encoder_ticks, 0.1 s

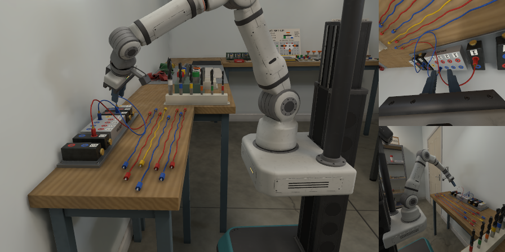R joints -18 20 97 -43 64 62, 615 41 182, 27 -55 -79, 47 79 -39, 23. Torso joints 362. Base. Camera 397 1028 411, -2 -94 -33, -100 3 -2
1839,2280,3151,1562,2777,2756,23,362,0,0,2048

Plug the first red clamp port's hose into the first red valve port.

1891,2262,3164,1590,2774,2528,23,362,0,0,2048
